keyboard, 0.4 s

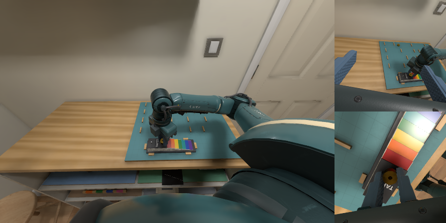R -19 405 288, 0 100 0, 68 0 -74, 23. L -276 44 117, 25 41 88, 97 -3 -26, 110. Base. Head -31 40. Camera 466, 0 64 77, 100 0 0

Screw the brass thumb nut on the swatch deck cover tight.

R> e1 x13
